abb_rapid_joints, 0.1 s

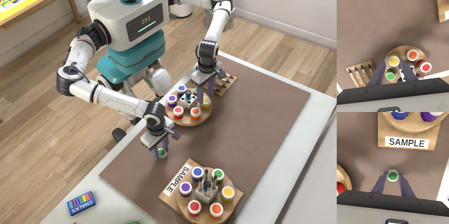R joints 109 43 -122 81 -73 75 -152, 536 -309 805, 0 0 -100, 5 -100 0, 42. L joints 102 5 -96 70 -78 89 -118, 505 -10 870, 0 1 -100, -3 -100 -1, 53. Torso joints 246. Base. Camera 1004 -636 1790, -47 39 -79, 70 72 -6
T_ROB_R: MoveAbsJ [109.1,43.3,-121.8,80.6,-73.0,74.8,-151.8], vmax, fine, tool0;
T_ROB_R: g_MoveTo 41.5;
T_ROB_L: MoveAbsJ [101.6,5.3,-96.5,69.9,-77.6,89.2,-117.8], vmax, fine, tool0;
T_ROB_L: g_MoveTo 52.5;
Set_torso [245.6];
Set_base [0.0,0.0,0.0];

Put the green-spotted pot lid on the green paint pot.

T_ROB_R: MoveAbsJ [111.3,39.2,-119.3,79.9,-71.0,78.5,-149.0], vmax, fine, tool0;
T_ROB_R: g_MoveTo 31.6;
T_ROB_L: MoveAbsJ [103.6,12.7,-95.4,79.2,-76.7,90.3,-115.7], vmax, fine, tool0;
